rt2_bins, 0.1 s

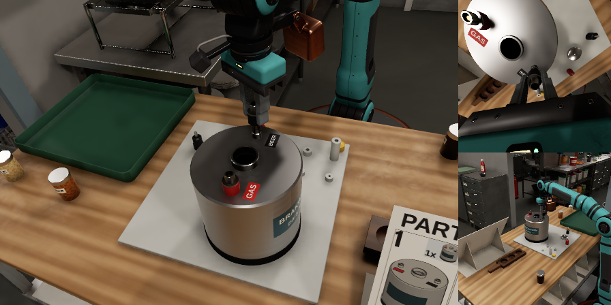R 699 14 257, 0 0 -100, -32 -95 0, 27. Base. Camera 1112 295 652, -54 -47 -70, -57 82 -11

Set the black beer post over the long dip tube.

0 128 128 123 128 128 128 254 128 128 128
